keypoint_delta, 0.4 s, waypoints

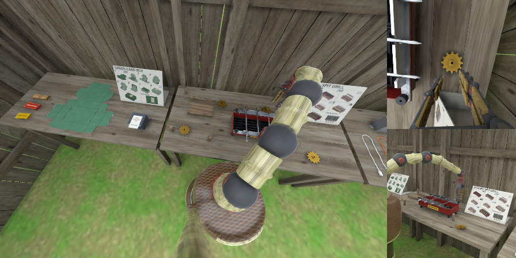R 652 803 656, 0 100 -1, 1 1 100, 44. Base. Camera 918, 0 88 47, 100 0 0

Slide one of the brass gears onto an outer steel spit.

R500512504498501502507500502 B500500500
